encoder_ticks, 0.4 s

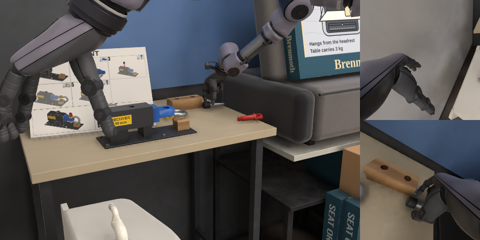R joints -13 35 55 0 -25 83, 280 -665 35, 11 7 -99, 39 -92 -2, 27, tips 15 17 124, 23 75 125, 5 44 74, -11 40 66, -27 38 60. L joints -13 48 114 34 -59 21, 444 450 278, 0 0 -100, -100 0 0, 96, tips 15 12 123, 26 -105 124, 5 -106 125, -16 -106 122, -40 -102 103. Torso joints 718. Base. Camera 256 891 421, 9 -95 -29, -100 -9 -2
1897,2447,2674,2048,1761,2994,27,15,17,124,23,75,125,5,44,74,-11,40,66,-27,38,60,1905,2597,3346,2439,1379,2285,96,15,12,123,26,-105,124,5,-106,125,-16,-106,122,-40,-102,103,718,0,0,2048

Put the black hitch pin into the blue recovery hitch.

1941,2426,2601,2032,1800,2978,20,15,22,124,23,71,125,5,44,75,-11,41,66,-27,38,60,1905,2597,3346,2440,1380,2285,96,15,12,123,26,-105,124,5,-106,125,-16,-106,122,-40,-102,103,718,0,0,2048
